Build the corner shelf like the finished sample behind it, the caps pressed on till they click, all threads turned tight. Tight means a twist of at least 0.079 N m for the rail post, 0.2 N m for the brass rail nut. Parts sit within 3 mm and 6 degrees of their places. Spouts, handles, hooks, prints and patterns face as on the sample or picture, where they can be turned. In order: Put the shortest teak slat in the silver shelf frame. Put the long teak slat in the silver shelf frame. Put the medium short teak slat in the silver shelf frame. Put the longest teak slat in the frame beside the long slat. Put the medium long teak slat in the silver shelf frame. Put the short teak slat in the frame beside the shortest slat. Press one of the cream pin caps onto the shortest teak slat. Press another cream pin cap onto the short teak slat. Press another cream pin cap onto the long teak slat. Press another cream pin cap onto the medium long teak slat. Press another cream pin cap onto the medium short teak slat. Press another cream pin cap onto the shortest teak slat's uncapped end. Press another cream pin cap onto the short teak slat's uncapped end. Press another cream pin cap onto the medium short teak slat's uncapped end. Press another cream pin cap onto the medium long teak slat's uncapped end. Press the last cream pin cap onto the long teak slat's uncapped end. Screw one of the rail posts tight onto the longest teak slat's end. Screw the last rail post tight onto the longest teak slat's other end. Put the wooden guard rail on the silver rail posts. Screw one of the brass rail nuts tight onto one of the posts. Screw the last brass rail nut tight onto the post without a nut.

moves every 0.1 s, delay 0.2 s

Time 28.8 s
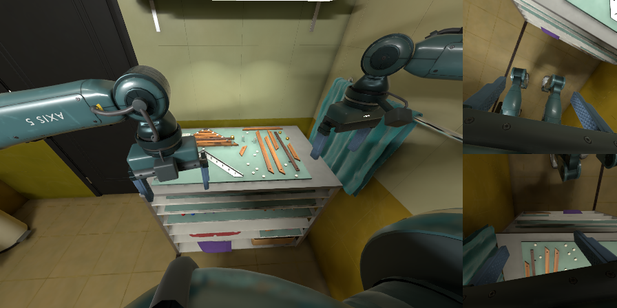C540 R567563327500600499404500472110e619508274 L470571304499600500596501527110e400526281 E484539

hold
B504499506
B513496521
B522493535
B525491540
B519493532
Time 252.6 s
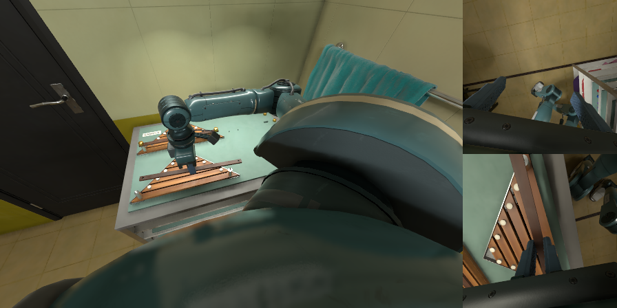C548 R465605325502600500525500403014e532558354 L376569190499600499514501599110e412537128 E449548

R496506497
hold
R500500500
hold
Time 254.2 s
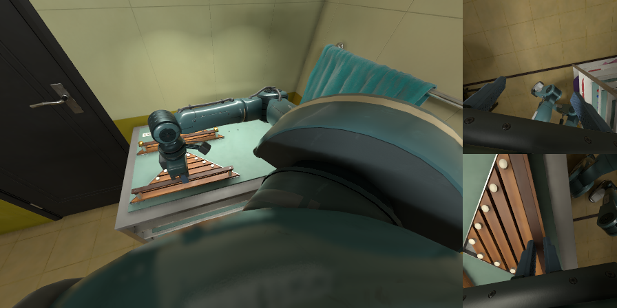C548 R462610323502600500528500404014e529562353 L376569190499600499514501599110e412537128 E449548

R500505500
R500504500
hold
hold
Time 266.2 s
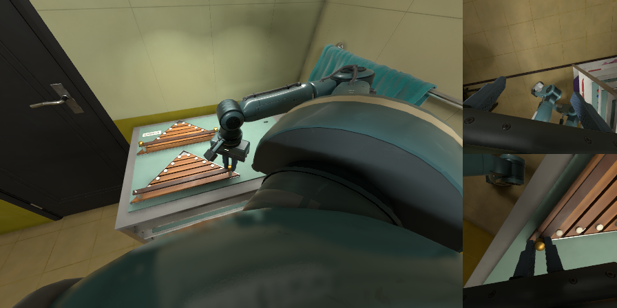C548 R500610333500600499409501542017e572545344 L376569190499600499514501599110e412537128 E449548

R500501501500501500510
R500501501500501500508
hold
hold
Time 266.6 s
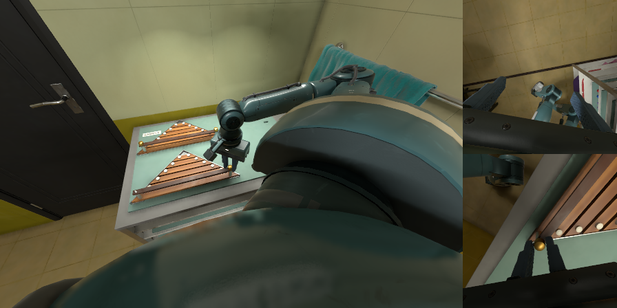C548 R500610333500600499410501543025e572545344 L376569190499600499514501599110e412537128 E449548

R500500500500488500500
R500500500500466500500
R500500500500452500500
R500500500500448500500
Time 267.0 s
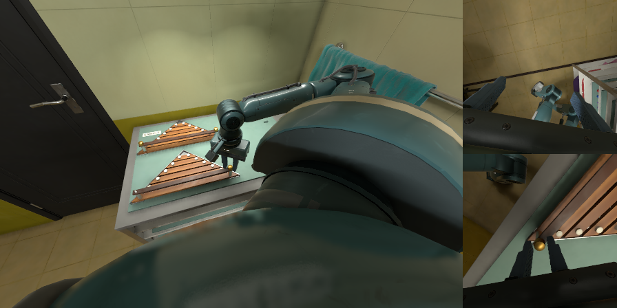C548 R500610333500600499402500520025e572545344 L376569190499600499514501599110e412537128 E449548

R500500500501447500500
R500500500501447500500
R500500499500448499500
R500500500500448499500
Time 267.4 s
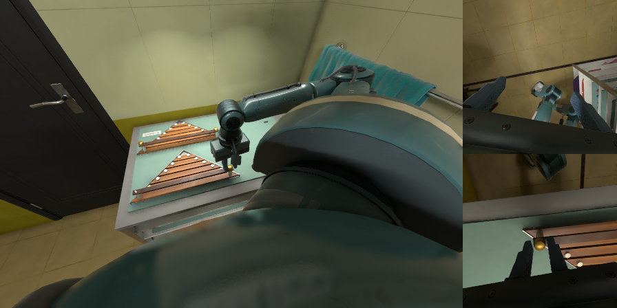C548 R500610333500600500418500443025e572545344 L376569190499600499514501599110e412537128 E449548

R499500500500447500500
R500500500500447500500
R500500500500447500500
R500500500500448500500
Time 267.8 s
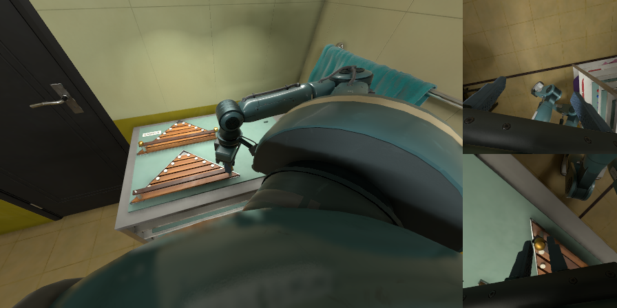C548 R499610333501600500484500401025e572545344 L376569190499600499514501599110e412537128 E449548

R500500500500448500500
R500500500500448500500
R500500500500447500500
R500500500500447500500
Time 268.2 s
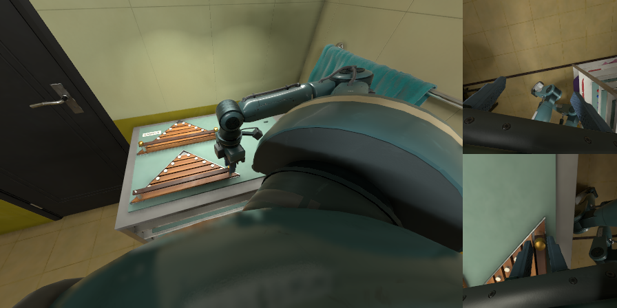C548 R499610333501600500560499420025e572545344 L376569190499600499514501599110e412537128 E449548

R500500500500447500500
R500500500500448500500
R500500500500447500500
R500500500500447500500
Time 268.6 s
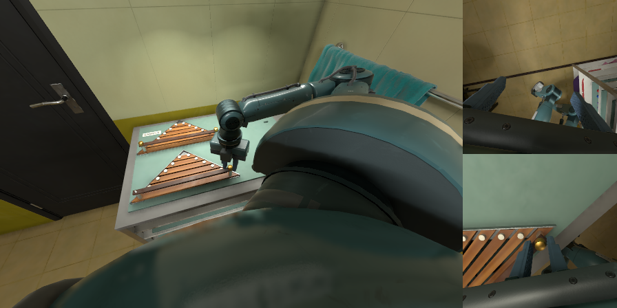C548 R499610333501600499599499488025e572545344 L376569190499600499514501599110e412537128 E449548

R500500500500447500500
R500500500500448500500
R500500500500460500500e500497501
R500500500500481500500
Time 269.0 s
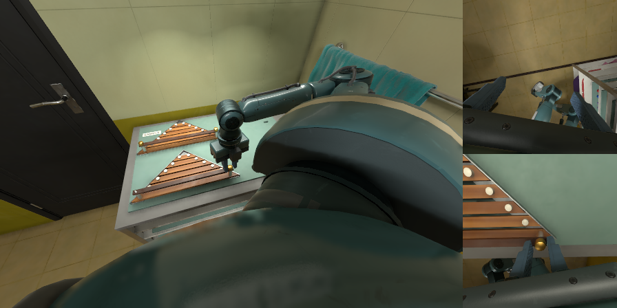C548 R499610333501600499577500564025e572545344 L376569190499600499514501599110e412537128 E449548

R500500501500495500500
hold
R500500500500500500475
hold
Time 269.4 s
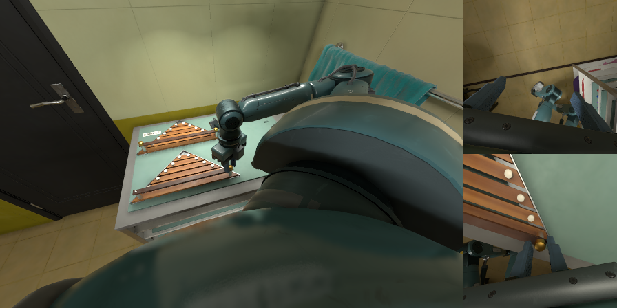C548 R499610333501600499565500576025e572545345 L376569190499600499514501599110e412537128 E449548

hold
hold
hold
hold
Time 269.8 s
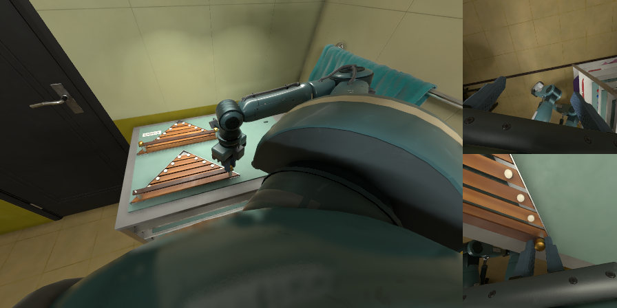C548 R499610333501600499565500576018e572545345 L376569190499600499514501599110e412537128 E449548

R500500500500523500500
R500500500500545500500
R500500500500552500500
R500500500500552500500
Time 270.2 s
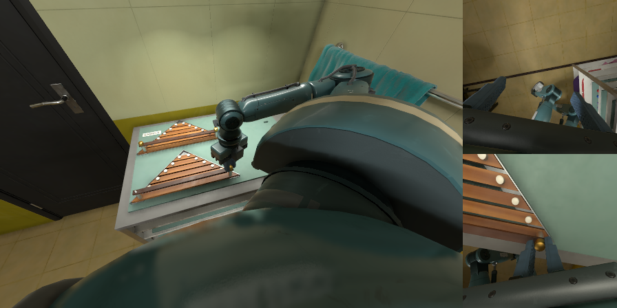C548 R500610333501600499587500550018e572545344 L376569190499600499514501599110e412537128 E449548

R500500500500552500500
R499500500500553500500
R499500500500553500500
R499500500500553500500
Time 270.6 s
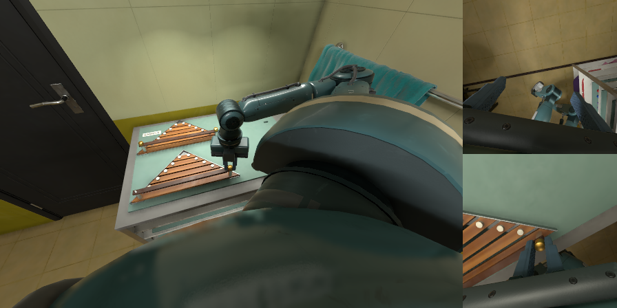C548 R500610333501600499596499473018e572545344 L376569190499600499514501599110e412537128 E449548

R499500500500552500500
R499500500500553500500
R499500500500553500500
R499500500500552500500
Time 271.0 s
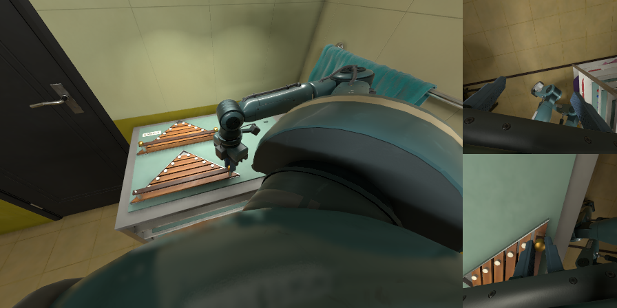C548 R500610333501600499547499411018e572545344 L376569190499600499514501599110e412537128 E449548

R499500500500552500500
R499500500500553500500
R499500500500553500500
R499500501500552500500
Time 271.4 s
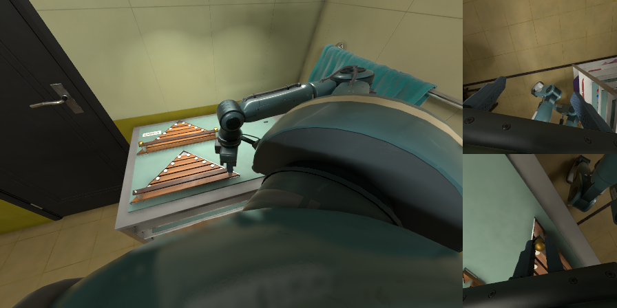C548 R500610333501600499468500405018e572545344 L376569190499600499514501599110e412537128 E449548

R499500501500552500500e499499501
R499500501500553500500
R499500501500553500500
R499500501500553500500
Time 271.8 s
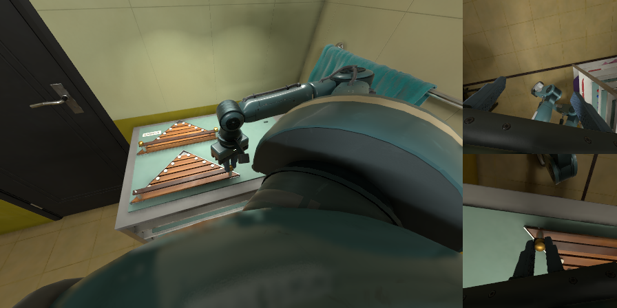C548 R500610333501600499410500457018e572545344 L376569190499600499514501599110e412537128 E449548

R499500501500553500500
R499500501500549500500
R500500501500530500500
R500500501500510500500
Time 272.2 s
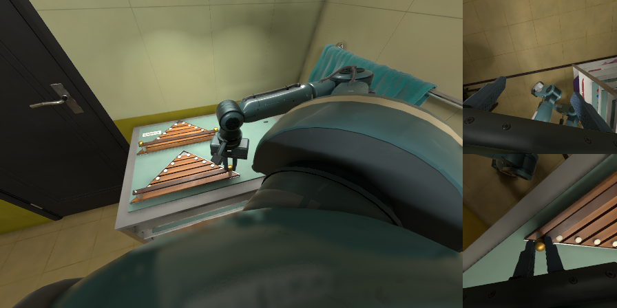C548 R500610333501600500406501533018e572545344 L376569190499600499514501599110e412537128 E449548

R500500501500502500500
hold
R500500501500500500510
R500500501500500500507
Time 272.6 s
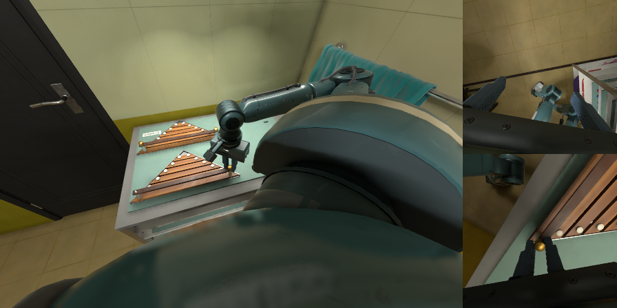C548 R500610333501600500409501542018e572545344 L376569190499600499514501599110e412537128 E449548

hold
hold
R500500500500496500500
R500500500500477500500
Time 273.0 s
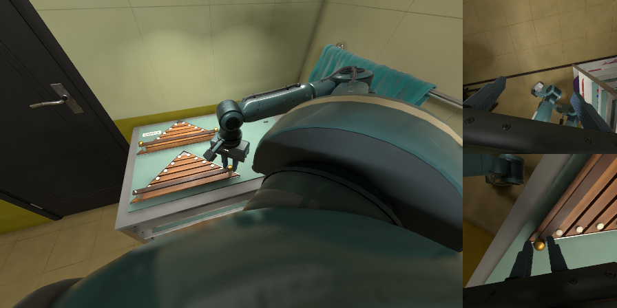C548 R500610333501600500409501542025e572545344 L376569190499600499514501599110e412537128 E449548

R500500500500457500500
R500500500500449500500
R500500500500448500500
R500500500500448500500
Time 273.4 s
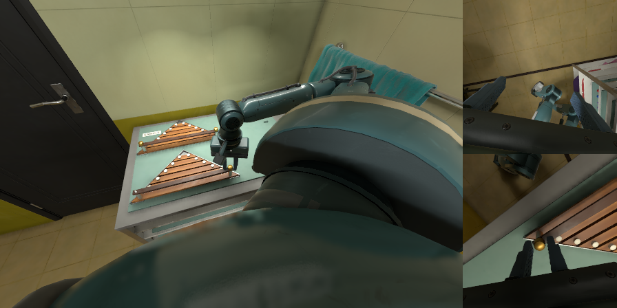C548 R500610333501600500401501489025e572545344 L376569190499600499514501599110e412537128 E449548

R500500500500447500500
R500500500500447500500
R500500500500448500500
R500500500500448500500
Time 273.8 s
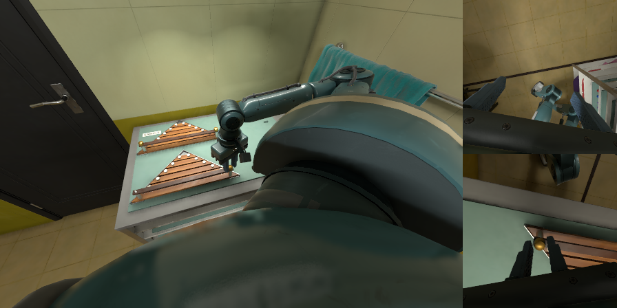C548 R499610333500600499439500421025e572545344 L376569190499600499514501599110e412537128 E449548

R500500500500448500500
R500500500500447500500
R500500500501447500500
R500500500501448500500e498498501
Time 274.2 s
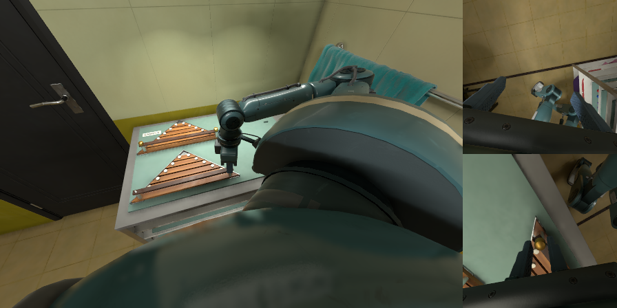C548 R499610333500600499514499401025e572545344 L376569190499600499514501599110e412537128 E449548

R500500499500448499500
R500499500500447500500
R500500500500447500500
R500500500500448500500
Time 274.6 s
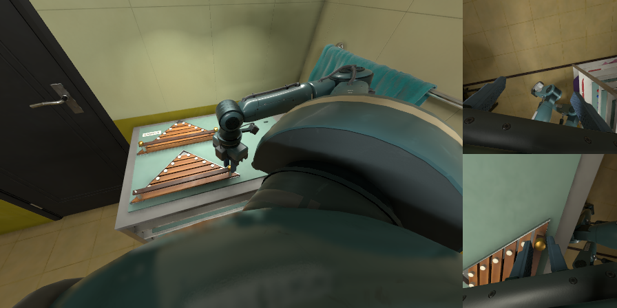C548 R499610333501600499581499441025e572545344 L376569190499600499514501599110e412537128 E449548

R500500500500448500500
R500500500500448500500
R500500500500447500500
R500500500500447500500
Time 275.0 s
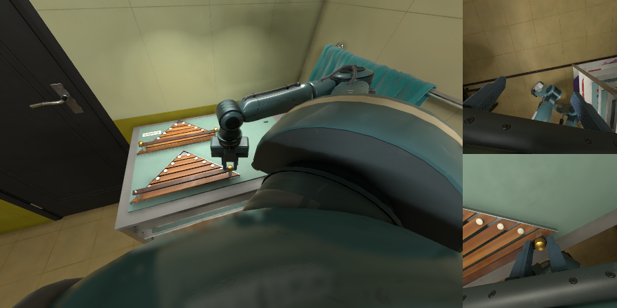C548 R500610333501600499598499518025e572545344 L376569190499600499514501599110e412537128 E449548

R500500500500451500500
R500500500500470500500
hold
hold
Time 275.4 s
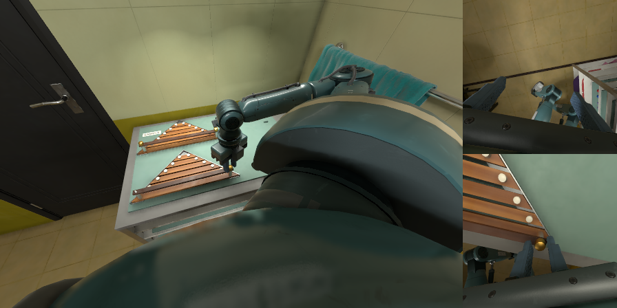C548 R499610333501600499567500575025e572545344 L376569190499600499514501599110e412537128 E449548

R500500500500500500475
hold
hold
hold
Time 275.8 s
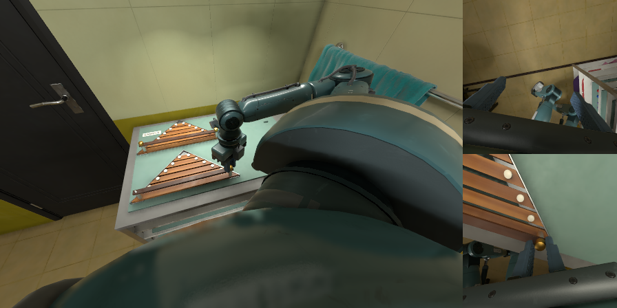C548 R500610333501600499566500575018e572545344 L376569190499600499514501599110e412537128 E449548

hold
hold
R500500500500522500500
R500500500500545500500
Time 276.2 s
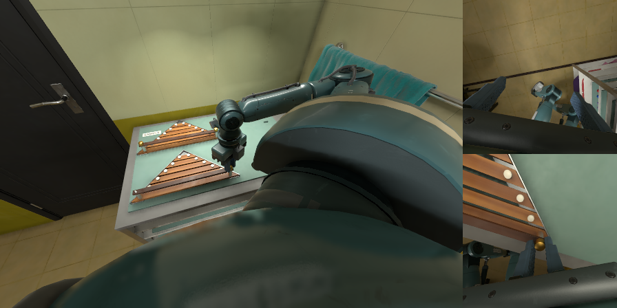C548 R500610333501600499566500575018e572545344 L376569190499600499514501599110e412537128 E449548

R500500500500552500500
R500500500500552500500
R500500500500551500500
R499500500500552500500
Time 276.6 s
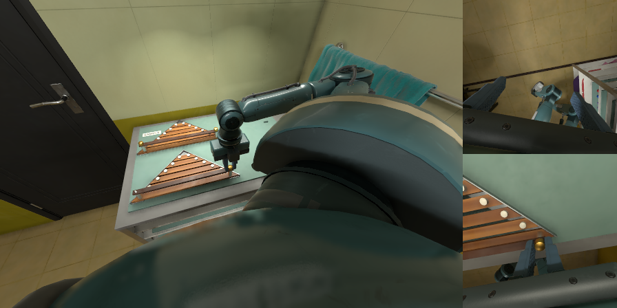C548 R500610333501600499599499512018e572545344 L376569190499600499514501599110e412537128 E449548

R499500500500552500500
R499500500500552500500
R499500500500552500500
R499500500500552500500
